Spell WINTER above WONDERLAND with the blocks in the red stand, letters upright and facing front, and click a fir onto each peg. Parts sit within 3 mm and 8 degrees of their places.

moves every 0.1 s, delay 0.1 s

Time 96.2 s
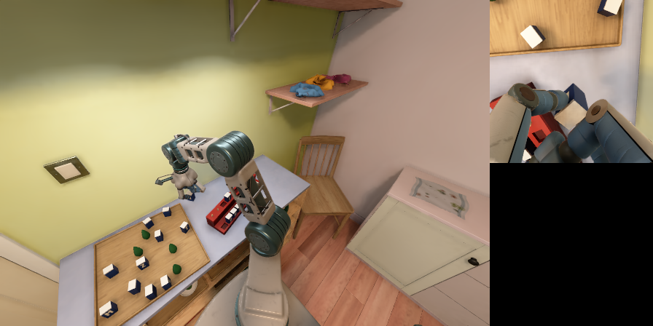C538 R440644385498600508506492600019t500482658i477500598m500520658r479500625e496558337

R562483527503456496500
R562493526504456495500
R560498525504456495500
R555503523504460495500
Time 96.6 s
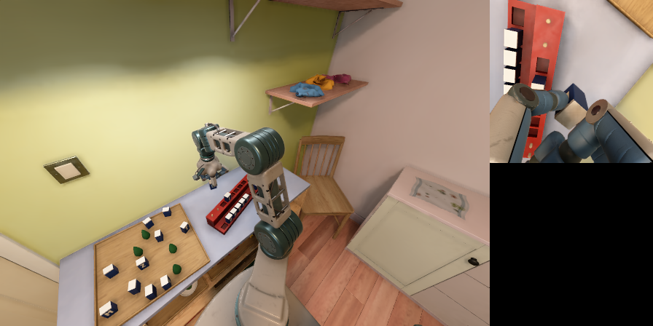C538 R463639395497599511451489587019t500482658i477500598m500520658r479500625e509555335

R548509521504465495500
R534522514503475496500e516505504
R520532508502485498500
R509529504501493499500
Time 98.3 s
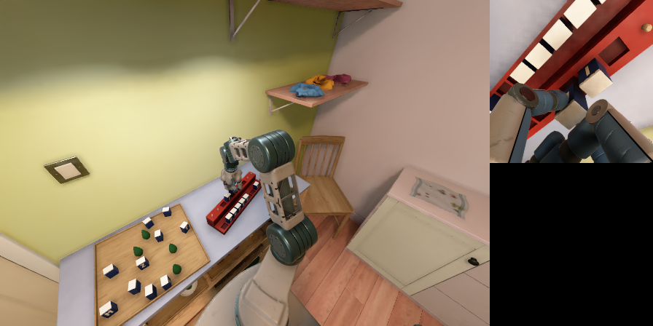C538 R483662403497599515416490553019t500482658i477500598m500520658r479500625e517559341

R500506496
R500505496
R500505497499499500500
R500505498498499500500
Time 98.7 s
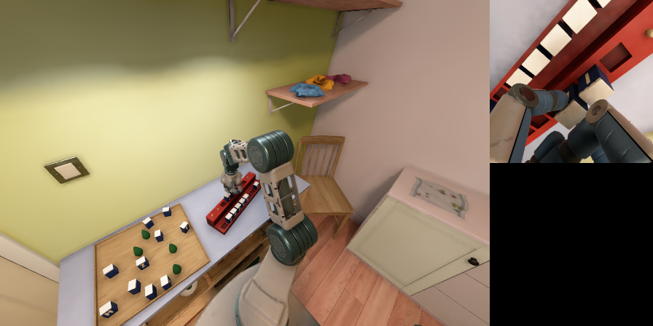C538 R483665401497599514416490553018t500482658i477500598m500520658r479500625e516560341

R500504501496500500500
R500504504493501499500
R499504507490501498500
R499503505492500498500t500500499m500497499
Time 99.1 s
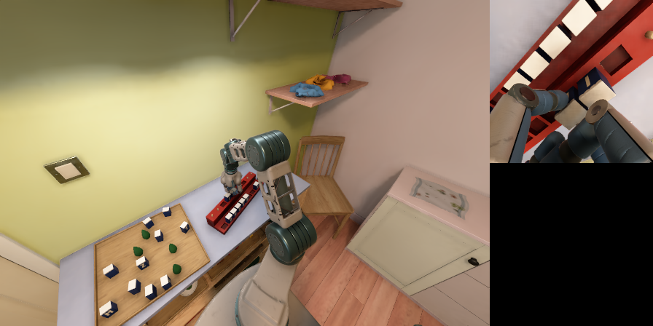C538 R482666402498600507416494554018t500482658i477500598m500520658r479500625e515561345

R500501502m500495499
Rm500493499
Rt500503499m500492498
Rt500506499m500491497
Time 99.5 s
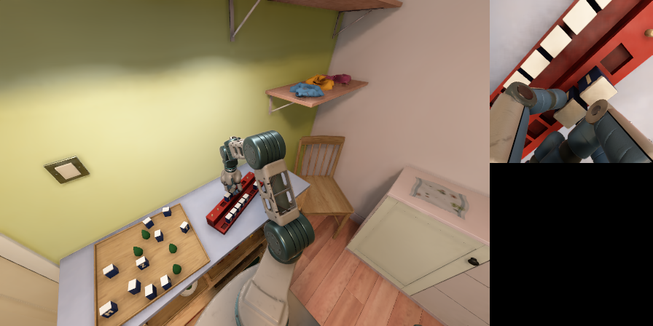C538 R482667403499600502416498554020t500480658i477500598m500519659r479500625e514563349

Rt500492499m500501498
Rt500490498m500507499
Rt500491497
Rt500496499m500507501
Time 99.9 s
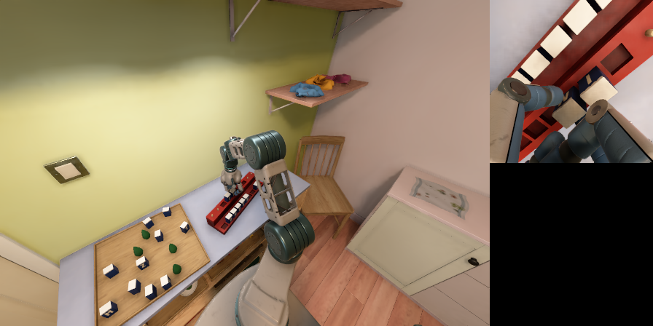C538 R483667403499600502416498554033t500471656i477500598m500523658r479500625e514563349

Rt500501501m500502500
Rt500503502
Rm500499500
Rm500499500
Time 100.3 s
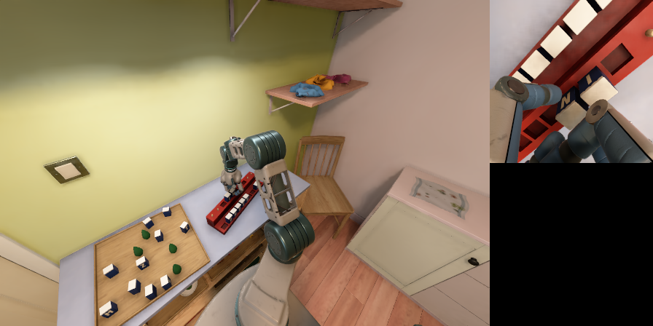C538 R483667403499600502416498554034t500472657i477500598m500525658r479500625e514563349

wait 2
R500497500
R499492500
R498483499500501500500
R494477496500505500500
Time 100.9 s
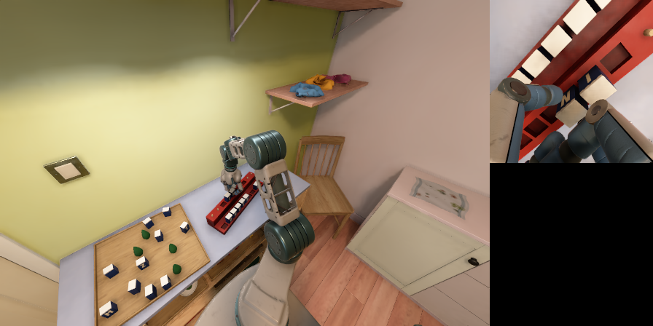C538 R482664403499600502416498554032t500473658i477500598m500524658r479500625e514562347

R482479488500514500500
R468487479499523500500
R456494472499531500500
R450498468499537500500
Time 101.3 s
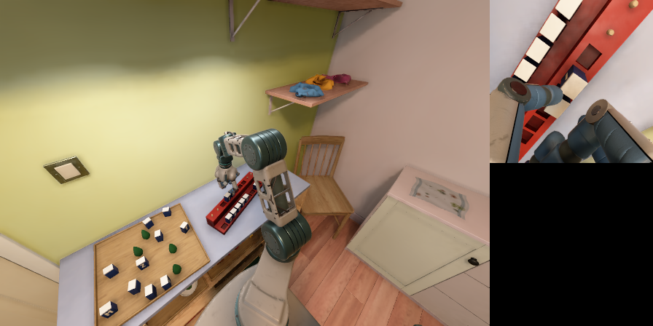C538 R475657398499600502428498569032t500473658i477500598m500524658r479500625e512560344

R448500466499539501500e476500492
R448500466499539501500
R449500467499539501500
R448500466499539500500
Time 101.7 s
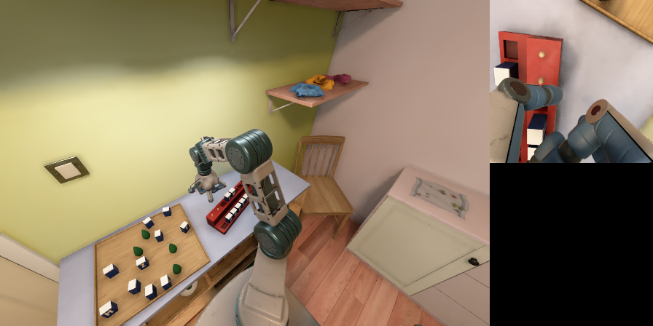C538 R454656384500600501475499597032t500473658i477500598m500524658r479500625e501559340

R447500466499540500500
R448500466500540501500
R448500466500539501500
R448500466499539501500
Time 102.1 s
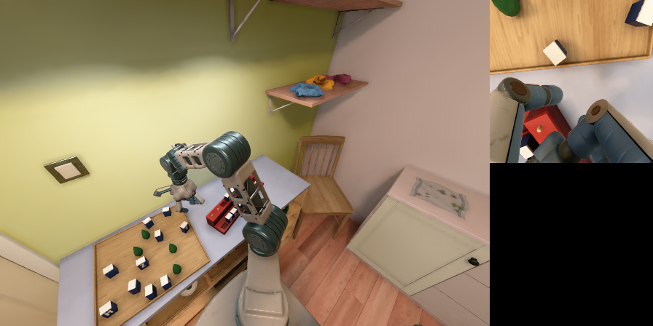C538 R429657368500600501539499592032t500473658i477500598m500524658r479500625e483560336

R449503467499539500500e464510493
R451507469500538500500
R458518472500532501500
R466528478500526501500
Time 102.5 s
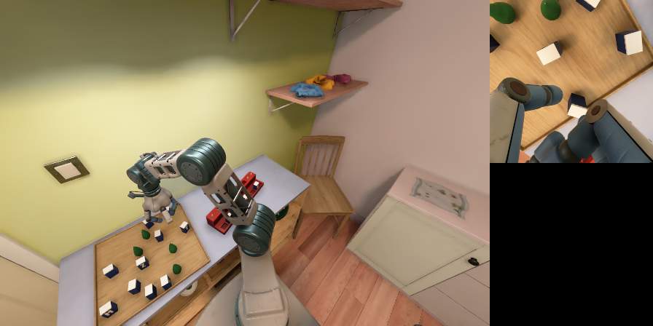C538 R410658356501600500578499563032t500473658i477500598m500524658r479500625e471563333

R479526487500517501500
R491517494500508501500
R498508498500503501500
hold
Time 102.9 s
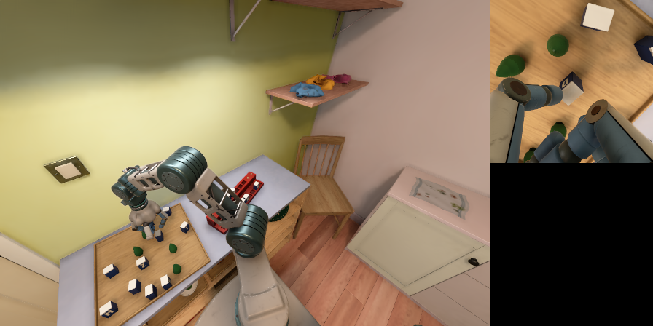C538 R400668349500600500592500540032t500473658i477500598m500524658r479500625e460568331

hold
hold
hold
hold
R500504500
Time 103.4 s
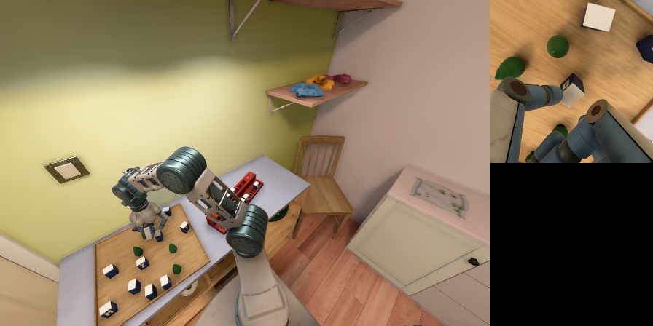C538 R399668349500600500592500540032t500473658i477500598m500524658r479500625e460568331

R500509500
R500519500500499500500
R500526500
R500522500
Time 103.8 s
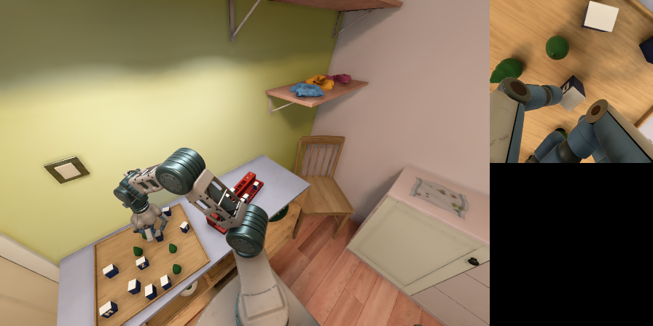C538 R400674349500600500591500540032t500473658i477500598m500524658r479500625e457570332

R500513500
R500506500
hold
hold
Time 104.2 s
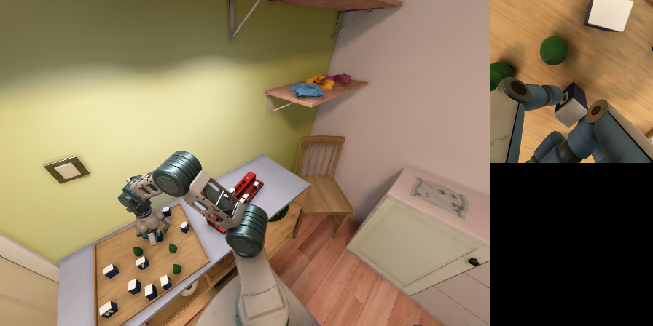C538 R399679349500600500591500540032t500473658i477500598m500524658r479500625e456572333

hold
Rt500509500m500494500
hold
hold
Rm500496499
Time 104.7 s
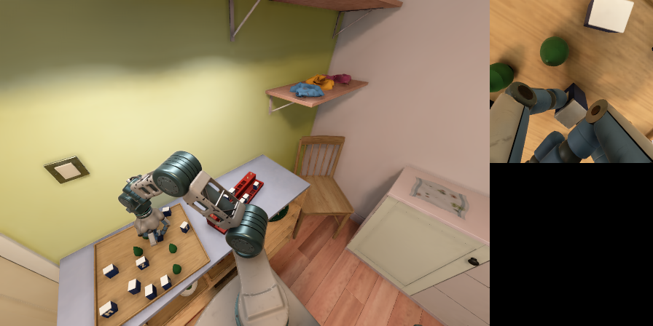C538 R399679349500600500591500540021t500480658i477500598m500521658r479500625e456572333

Rt500504499m500494498
Rt500505498m500492497
Rt500506497m500490497
Rt500507496m500488496
Rt500508496m500487495
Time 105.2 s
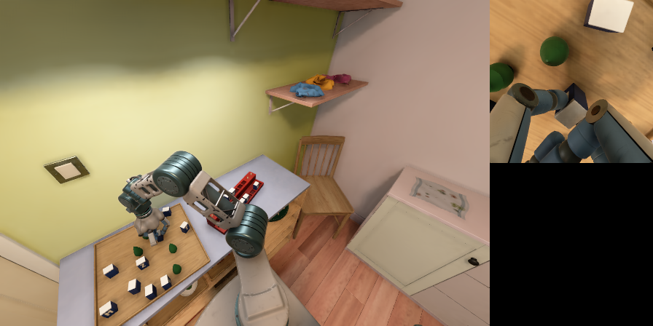C538 R399679349500600500591500540019t500481658i477500598m500519659r479500625e456572333

Rm500486493
hold
hold
R500496500
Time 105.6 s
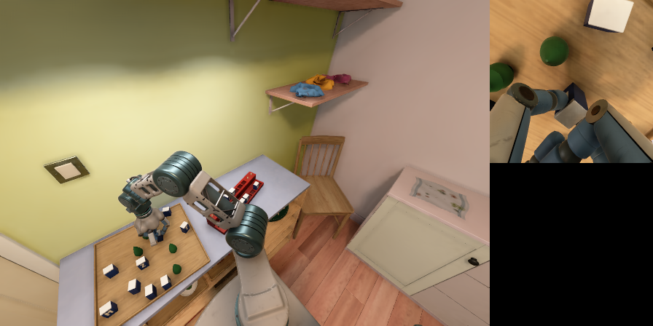C538 R399679349500600500591500540018t500481658i477500598m500519658r479500625e456572333

R502491501500499500500
R507481504500496500500
R516471510501492500500
R530463521501486500500
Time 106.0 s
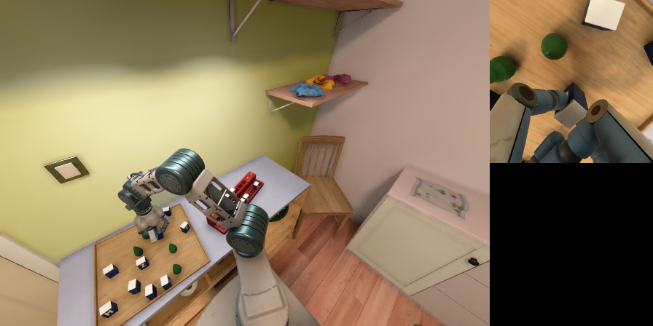C538 R403672351500600500589500546018t500481658i477500598m500519658r479500625e461568332

R542461530502480500500
R550461534502476499500e551484506
R552463535502474499500e551485504
R552471536502473499500
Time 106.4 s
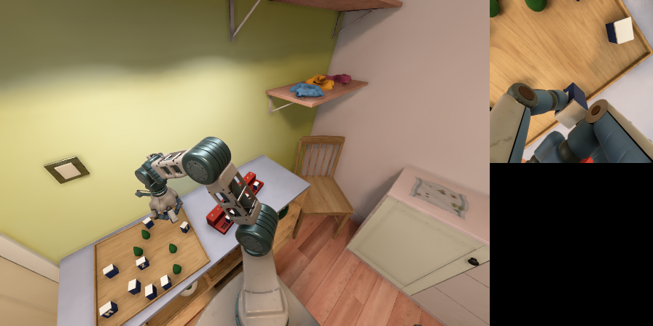C538 R422655364499600503569498572018t500481658i477500598m500519658r479500625e482560334

R551481536502474499500
R552491536502474498500
R553497536502474498500
R552500536502474498500
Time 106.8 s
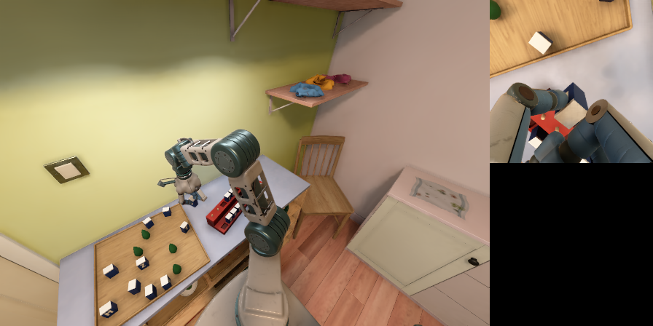C538 R444650380498600506537495593018t500481658i477500598m500519658r479500625e498557336

R551500536503474498500
R552500536503474498500
R552500536503474498500
R551500536503474498500
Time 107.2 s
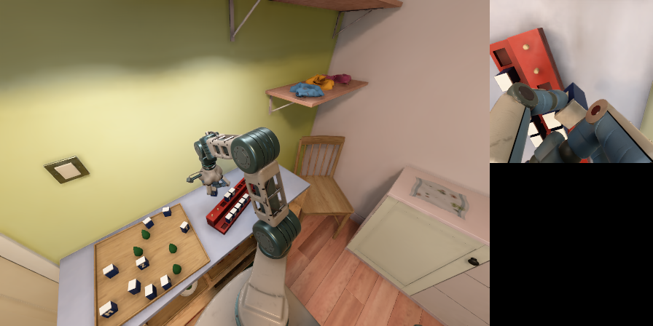C538 R466650395498600509499491600018t500481658i477500598m500519658r479500625e509556338

R551499536503474498500e526505509
R552499535503474498500
R553500535503474497500
R551501536503474497500
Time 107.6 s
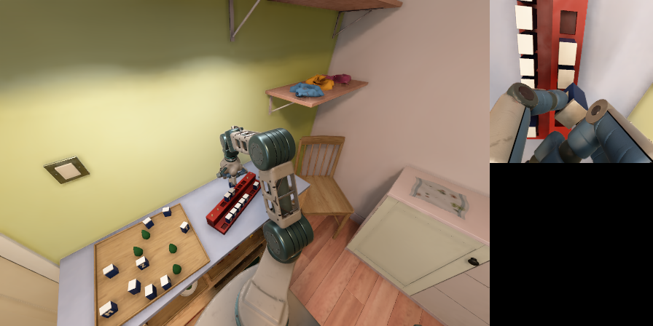C538 R485650409497599511466488593018t500481658i477500598m500519658r479500625e517558341

R551500536503474497500
R552500535503474497500
R551501534503474497500
R545505532503477497500
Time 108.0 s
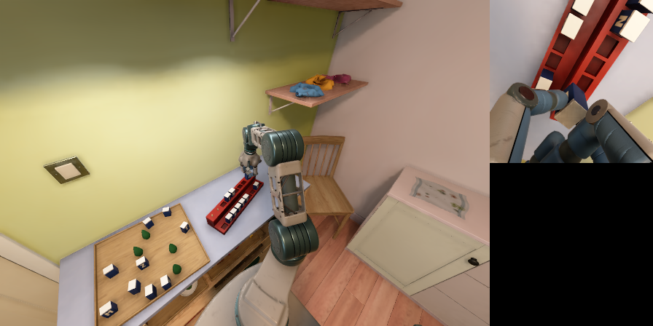C538 R510651426496599514430487570018t500481658i477500598m500519658r479500625e528563350

R538510527503481497500
R526522518503487498500
R514532510502492499500
R506529504
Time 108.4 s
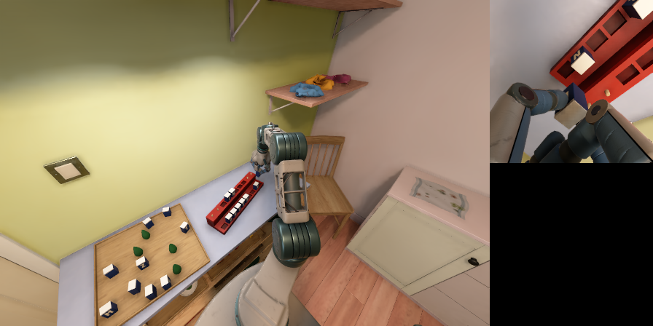C538 R522659434495599516417487554018t500481658i477500598m500519658r479500625e533568357

R501518501501499499500e502508504
R499507500
hold
hold
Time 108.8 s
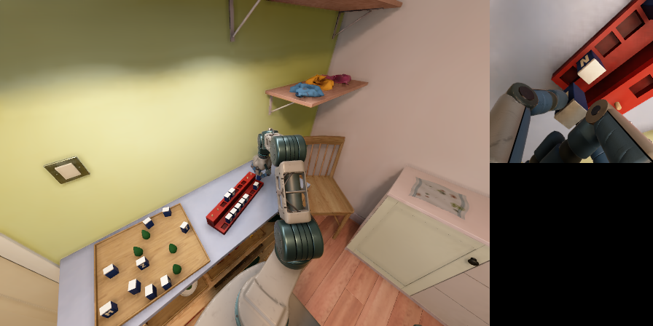C538 R523664435496599516416488553018t500481658i477500598m500519658r479500625e533571359

hold
hold
R500506500
R500512500499501500500
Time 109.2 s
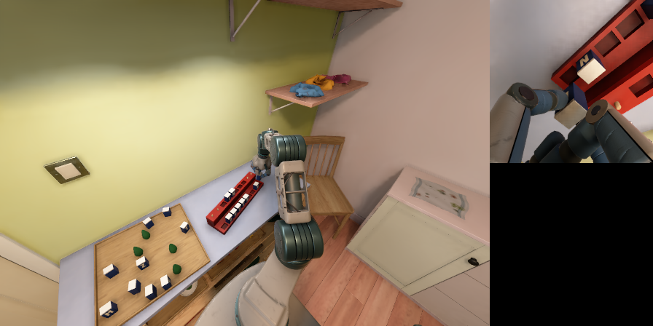C538 R523664435496599516416488553018t500481658i477500598m500519658r479500625e533571358

R500516500
R500517501500501499500
R500516500
R499513499500500500500
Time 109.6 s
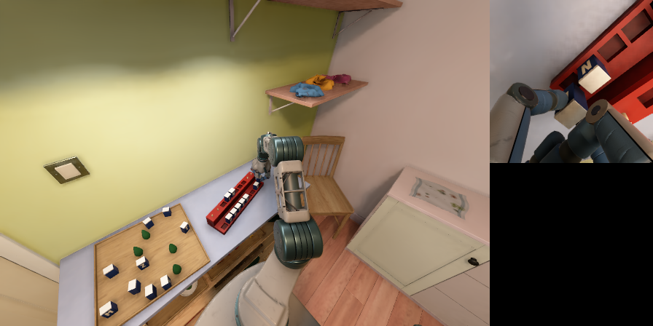C538 R523672435497599516417489554018t500481658i477500598m500519658r479500625e532574361

R500508498
R501506497
R501505496
R500505496
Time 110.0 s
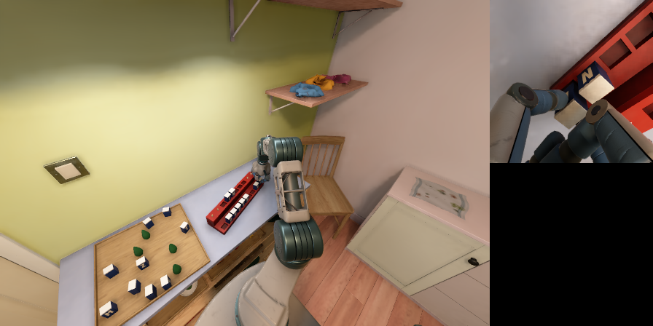C538 R523675434497599516417489554018t500481658i477500598m500519658r479500625e532574362

R500505498498500500500
R500505501496500500500
R500504504494500501500
R501503505493500502500
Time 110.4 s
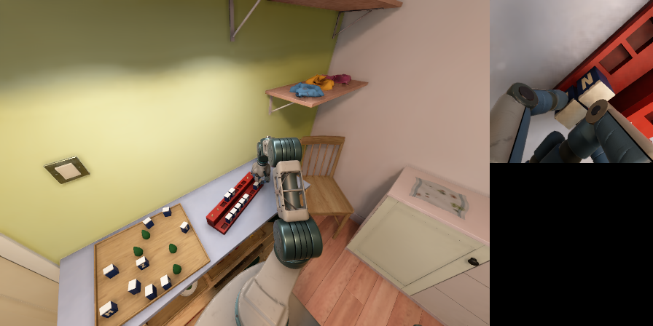C538 R523677434496599511417491554018t500481658i477500598m500519658r479500625e532577364

R501502504495500501500
hold
hold
hold
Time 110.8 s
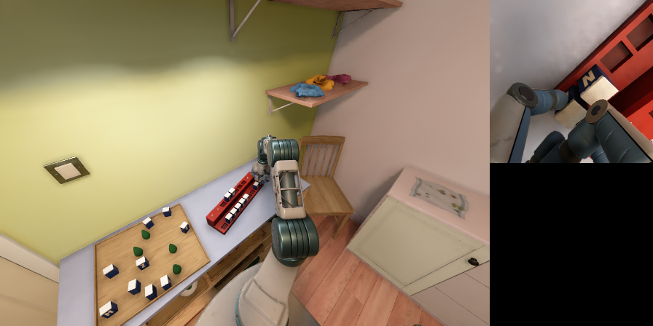C538 R523678435495600506417493555018t500481658i477500598m500519658r479500625e532579367

hold
Rt500488499m500508500
Rt500491497m500507499
Rt500491497
Rt500495500
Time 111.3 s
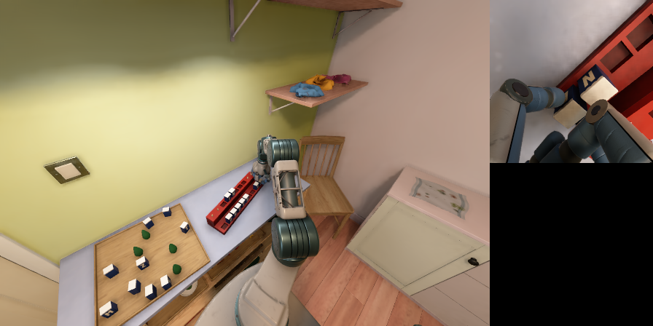C538 R523678435495600506417492555032t500473655i477500598m500524658r479500625e532579367

Rt500500502m500500501
Rm500499500
Rt500503502
Rt500502501
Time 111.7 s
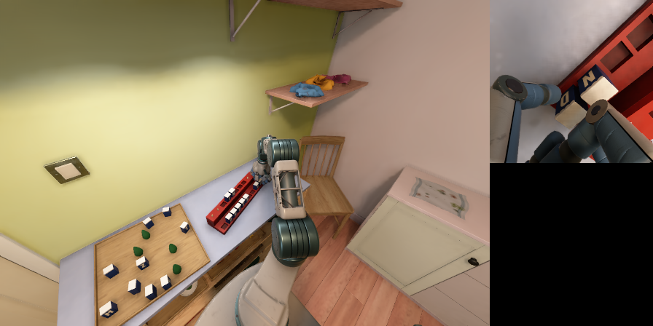C538 R523678435495600506417492555034t500472657i477500598m500525658r479500625e532579367

hold
hold
R500496500
R499491500
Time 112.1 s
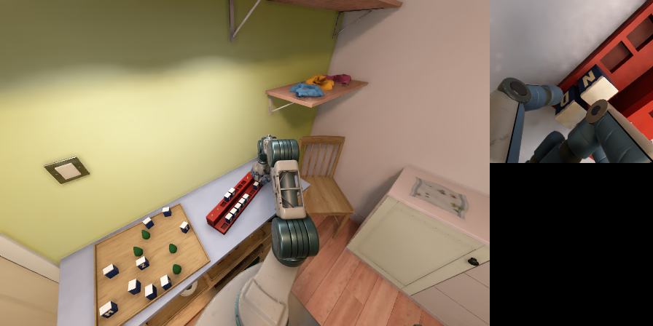C538 R523677435495600506417492555032t500473658i477500598m500525657r479500625e532579367

R497480498
R492470494
R479465483499499500500
R464466472499498500500
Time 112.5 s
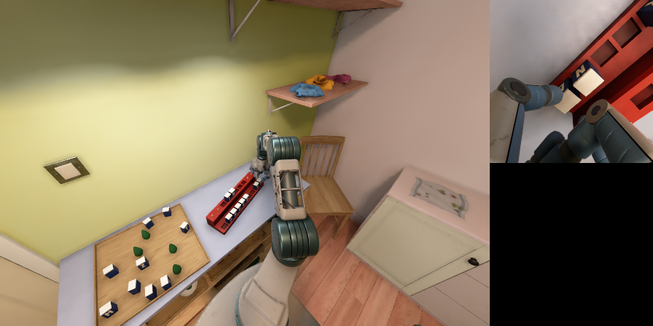C538 R519666431495600506417492555032t500473658i477500598m500525657r479500625e530572362

R453475465499497499500
R449485461499497499500e481481473
R448493459498497499500e482487476
R449498459498497499500
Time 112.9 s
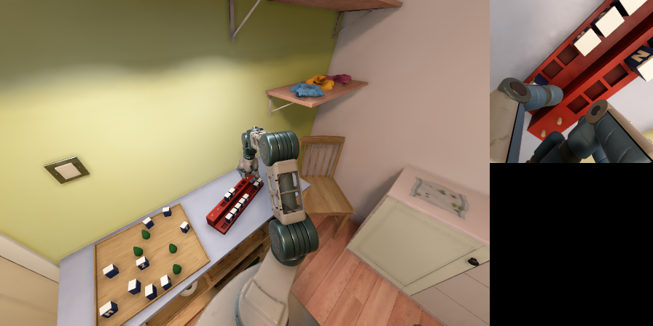C538 R498658415496600505414494551032t500473658i477500598m500525657r479500625e523563350

R448500459498497499500
R447501460498497499500
R447500460499496499500
R448500460499496500500
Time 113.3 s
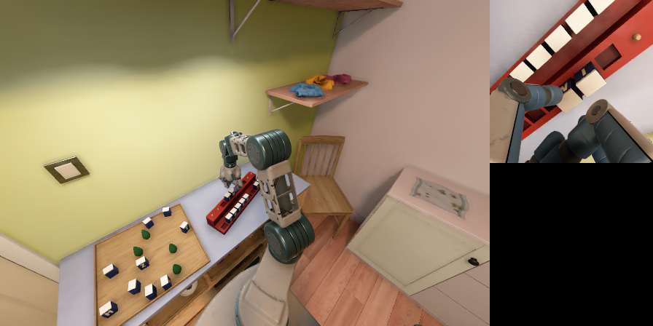C538 R476658398498600504412496547032t500473658i477500598m500525657r479500625e513560343

R448500459498497500500
R448500459498497499500
R448500460499497499500
R448500460499497500500e474503492
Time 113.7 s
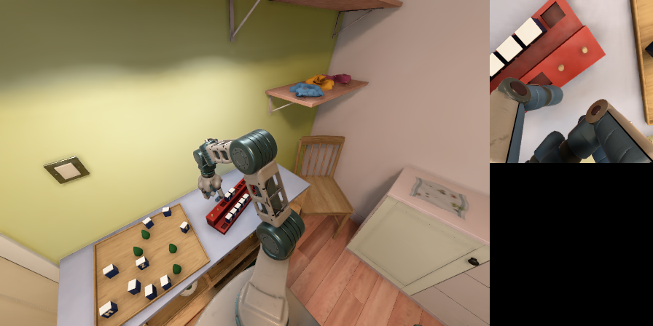C538 R454658381499600502410498543032t500473658i477500598m500525657r479500625e503558338

R449500460499497500500e473505493
R450503461499497499500
R455513466498497499500
R464523472
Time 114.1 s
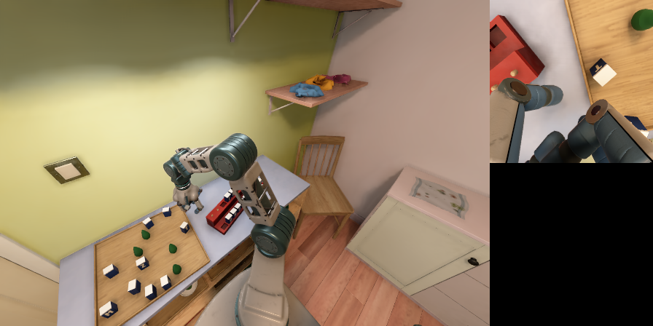C538 R435660366500600501408500540032t500473658i477500598m500525657r479500625e493560336

R478523483499499501500
R489518491500499501500
R497510497
R500503500
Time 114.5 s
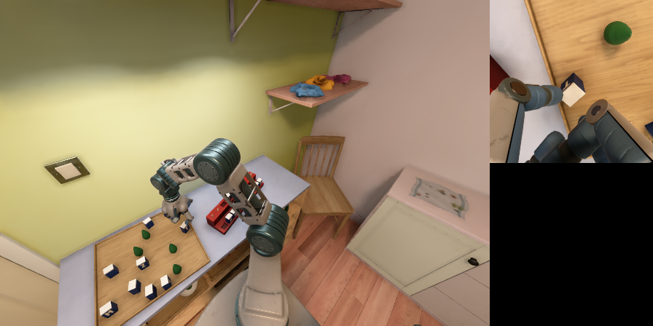C538 R427668359500600500407500538032t500474658i477500598m500525657r479500625e482564335

hold
hold
hold
R500504500
R500509500
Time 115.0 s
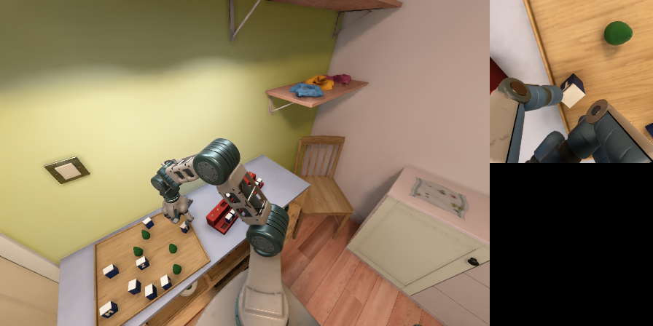C538 R427669359500600500407500538032t500474658i477500598m500525657r479500625e482564336

R500519501
R500526501
R500522500
R500513500
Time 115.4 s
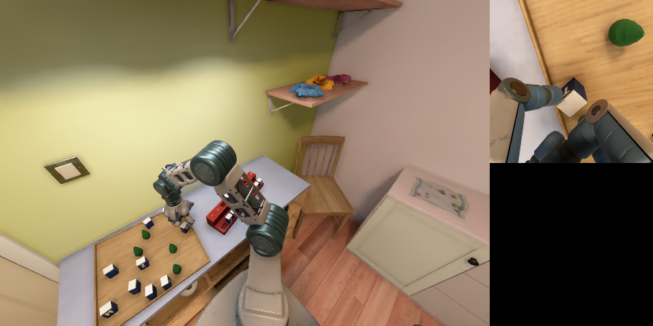C538 R427676360500600500407500538032t500474658i477500598m500525657r479500625e479566337

R500506500
R500502500
hold
hold
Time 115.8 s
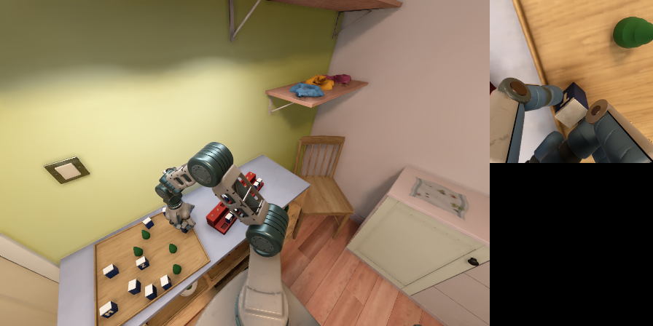C538 R427680360500600500407500538032t500474658i477500598m500525657r479500625e477568338

Rt500509500m500493500
hold
hold
hold
Rt500504498m500495499
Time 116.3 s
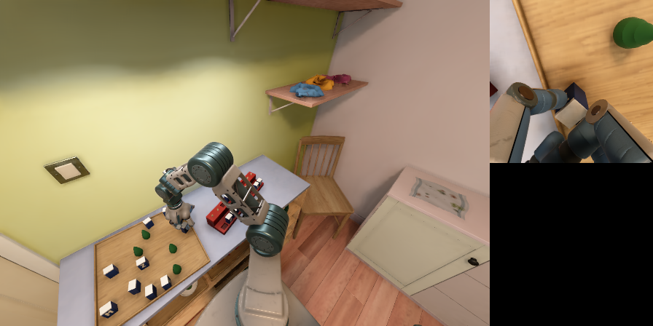C538 R427680360500600500407500538021t500480658i477500598m500520658r479500625e477568338

Rt500506498m500492498
Rt500507497m500491497
Rt500507497m500489495
Rt500508496m500488494
